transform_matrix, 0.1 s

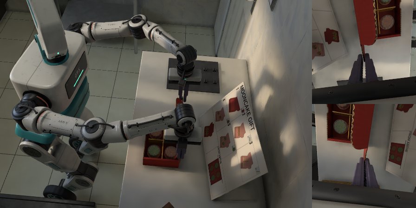R 636 -197 179, 5 1 -100, 99 16 5, 3. L 589 80 179, 5 1 -100, -98 -17 -5, 7. Base. Camera 644 -799 1256, -12 60 -79, 97 24 4
right matrix: -0.158 0.986 0.047 0.636 0.987 0.158 0.006 -0.197 -0.002 0.048 -0.999 0.179; gripper: 0.003
left matrix: 0.167 -0.985 0.047 0.589 -0.986 -0.166 0.008 0.080 0.000 -0.048 -0.999 0.179; gripper: 0.007
base: 0.000 0.000 0.000

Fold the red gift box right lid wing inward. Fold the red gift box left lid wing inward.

right matrix: -0.157 0.986 0.048 0.636 0.988 0.157 0.006 -0.197 -0.002 0.048 -0.999 0.179; gripper: 0.000
left matrix: 0.166 -0.985 0.046 0.589 -0.986 -0.166 0.008 0.080 0.000 -0.047 -0.999 0.179; gripper: 0.000
